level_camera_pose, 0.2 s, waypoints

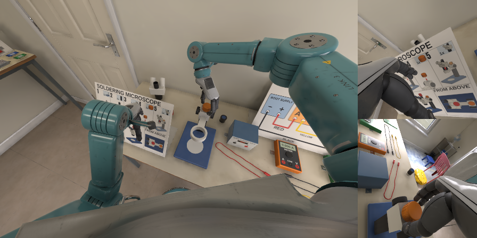R 127 416 360, -1 100 -1, 40 0 -92, 51, tips 15 14 124, 21 79 125, 4 80 125. L -154 404 255, 0 100 0, 16 0 -99, 96, tips 15 12 123, 21 -106 124, 4 -106 125. Base. Camera 647, 0 82 57, 100 0 0
R532604340499600499540500408051t500500500i500500500m500500500 L462601314500600500516500401096t500500500i500500500m500500500 B500500500

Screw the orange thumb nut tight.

R532604340500600500562500422052 B499500500
